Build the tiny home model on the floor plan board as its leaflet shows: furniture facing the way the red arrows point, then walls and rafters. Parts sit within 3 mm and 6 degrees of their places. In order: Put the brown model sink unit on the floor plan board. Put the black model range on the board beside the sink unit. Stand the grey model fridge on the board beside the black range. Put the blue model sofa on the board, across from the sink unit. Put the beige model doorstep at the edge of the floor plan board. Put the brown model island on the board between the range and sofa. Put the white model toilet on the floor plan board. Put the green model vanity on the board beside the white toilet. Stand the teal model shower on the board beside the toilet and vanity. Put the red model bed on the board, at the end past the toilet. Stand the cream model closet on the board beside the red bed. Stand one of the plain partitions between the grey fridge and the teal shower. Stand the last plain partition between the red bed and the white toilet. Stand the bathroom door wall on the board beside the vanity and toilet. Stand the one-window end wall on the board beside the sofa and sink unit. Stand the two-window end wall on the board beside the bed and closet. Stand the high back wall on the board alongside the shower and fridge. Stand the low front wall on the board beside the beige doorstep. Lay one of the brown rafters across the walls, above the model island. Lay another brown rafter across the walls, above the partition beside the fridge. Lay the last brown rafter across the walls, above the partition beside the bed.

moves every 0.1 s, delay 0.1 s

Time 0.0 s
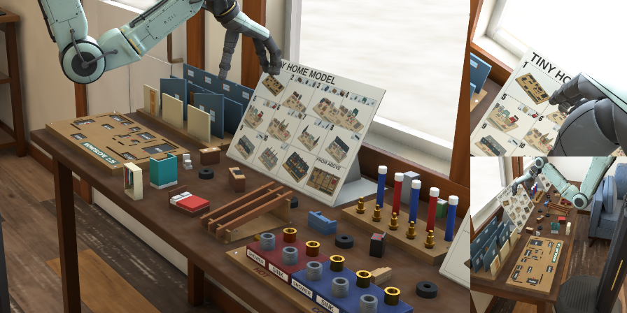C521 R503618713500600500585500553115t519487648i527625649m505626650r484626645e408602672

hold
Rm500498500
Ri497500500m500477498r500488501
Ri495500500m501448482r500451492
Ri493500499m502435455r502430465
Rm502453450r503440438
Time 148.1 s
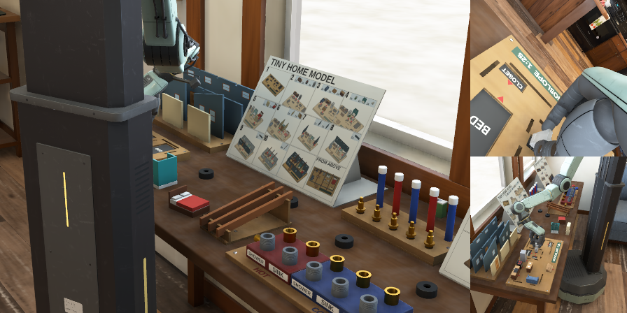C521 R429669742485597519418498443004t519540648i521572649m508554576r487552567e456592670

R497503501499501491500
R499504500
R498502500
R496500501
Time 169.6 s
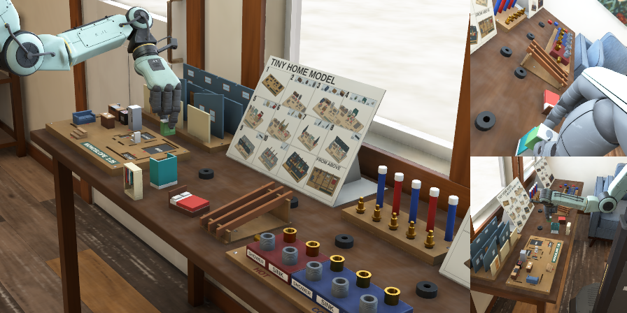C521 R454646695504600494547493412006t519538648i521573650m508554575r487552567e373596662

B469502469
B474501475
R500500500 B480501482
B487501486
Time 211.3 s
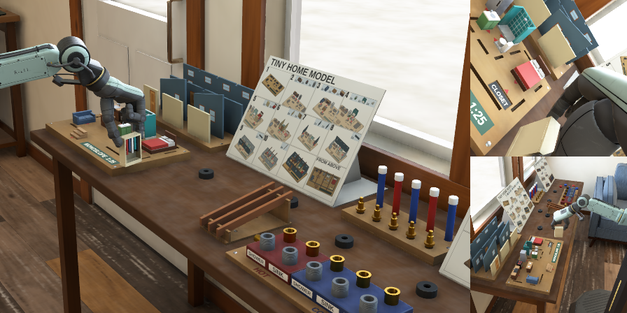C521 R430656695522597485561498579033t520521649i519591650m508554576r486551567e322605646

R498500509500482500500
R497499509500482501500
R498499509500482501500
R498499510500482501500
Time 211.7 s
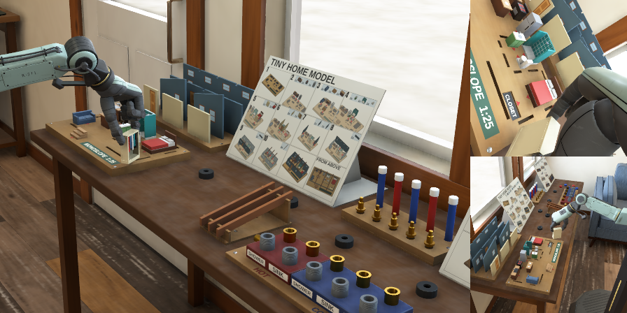C521 R429656699525597492537498593033t520521649i519591650m508554576r486551567e326605648

R498499510500482501500
R498499510501482500500
R498500509501482501500
R498499509500482501500
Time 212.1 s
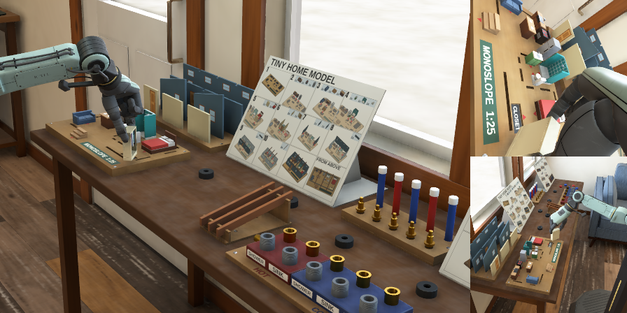C521 R428656704526597499513498599033t520521649i519591650m508554576r486551567e332606650

R498499509500482501500
R498499510500482500500
R499499510500482500500
R498499510500482501500
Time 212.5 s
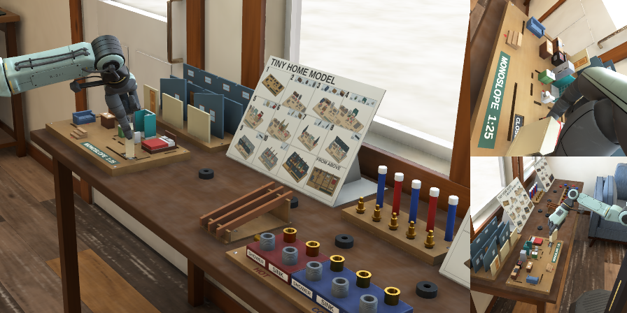C521 R427656709525596507481498598033t520521649i519591650m508554576r486551567e340606652

R498499509500482501500
R498500509500483501500
R499502509500484501500
R499503508500485500500
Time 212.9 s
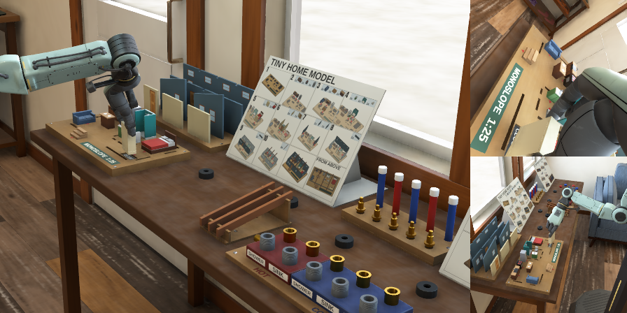C521 R426656713522597513455498589033t520521649i519591650m508554576r486551567e349605655

R499506505500489500500
R499508503500494500500
R500505502500497500500
hold
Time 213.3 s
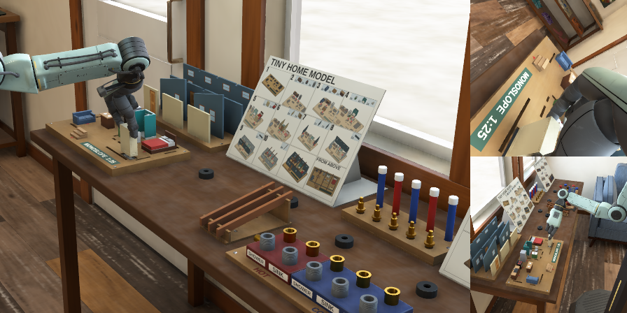C521 R426659716520597516443498582033t520521649i519591650m508554576r486551567e354604657

hold
hold
R496502499501500494500
R493504498502500489500
R494505498501500492500
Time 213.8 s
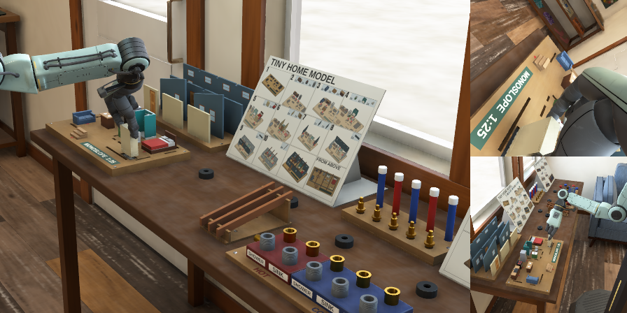C521 R426659716523596517442500582033t520521649i519591650m508554576r486551567e353604657

R497504499
R498502501500500499500
R497501501
R497500501500500501500
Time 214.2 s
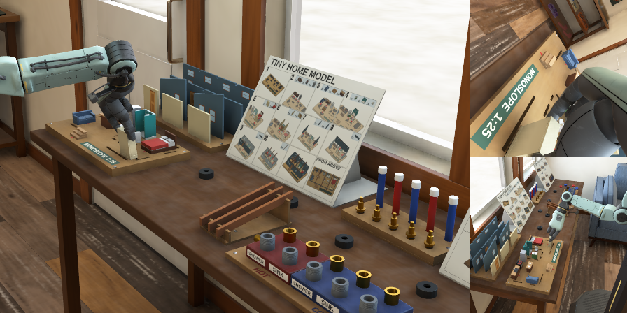C521 R424660715530594518442503582033t520521649i519591650m508554576r486551567e347605655

R499500501500500503500
R504501501499500507500
R508502501499500510500
R508502501499500507500
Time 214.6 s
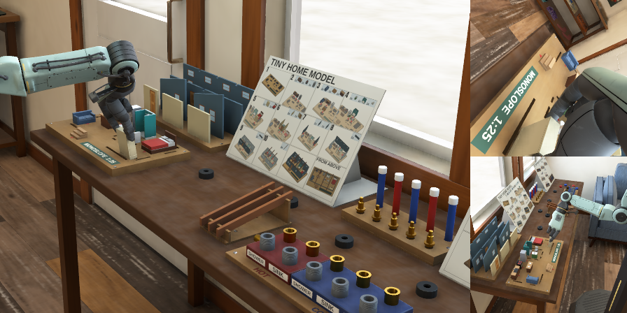C521 R424661716526595517442501582033t519520649i519590650m508554576r486551567e350605656

R505501500
hold
R500501499500500500500
hold
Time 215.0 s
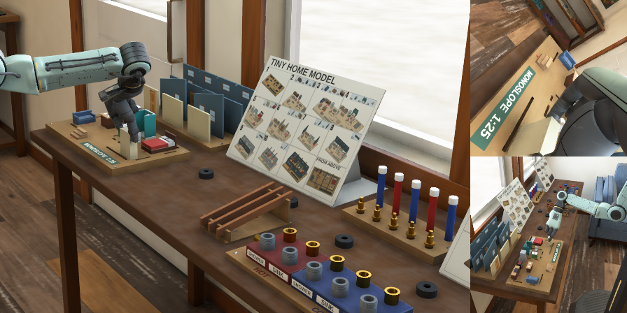C521 R426661716520597516442498581033t520520649i519590650m508554576r486551567e355604657

hold
Rt501506499i501495499
Rt500499500i500499500
Ri500501500
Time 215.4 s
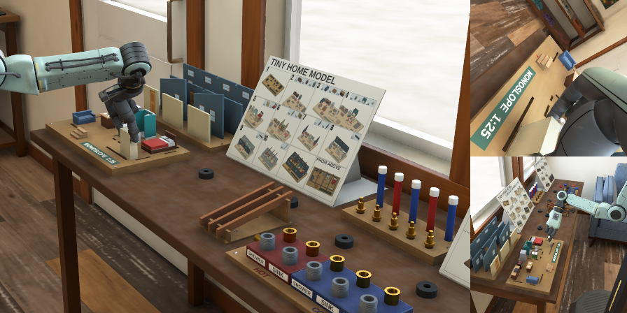C521 R426661716519597516442498581033t520520649i519591650m508554576r486551567e355604657

Rt500499500
Rt500499500i500501500
R500500500t500499500i500501500
Rt500495500i500505500m500500501r500500501
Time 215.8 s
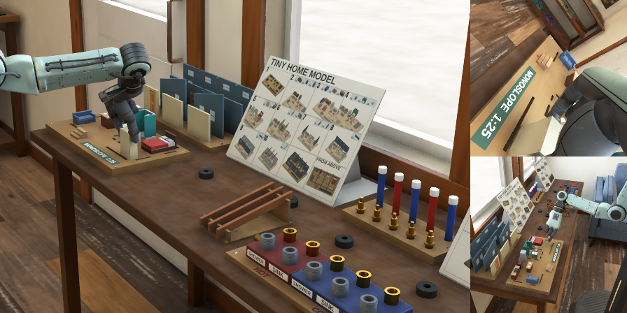C521 R426662716519597516442498581036t519518649i519593650m508554576r486551567e355604657

Rt500493500i500507500m500499506r500498506
Rt500495500m500500507r501499506
Rt500498500m500500507r501499506
Rm500500507r500499506
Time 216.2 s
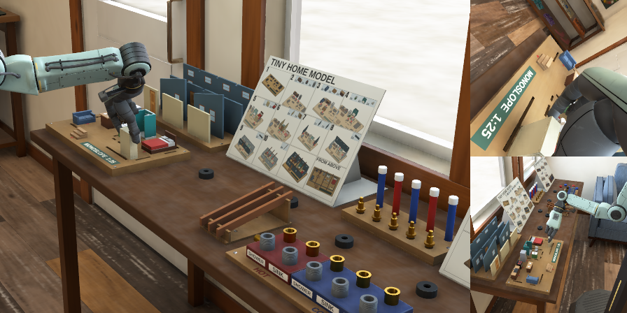C521 R426661716520597516442498581045t519513649i519599650m508554582r486550573e355604657

Rm500499506r500499506
R500496500r500499504
R500489500m500499502
R500484500
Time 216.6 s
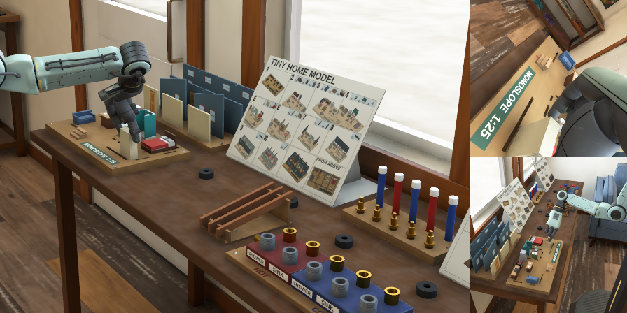C521 R426660716519597516442498581045t519513649i519600650m508553589r487549579e355604657

R500483500
R500487500
R500494500r500500501
hold
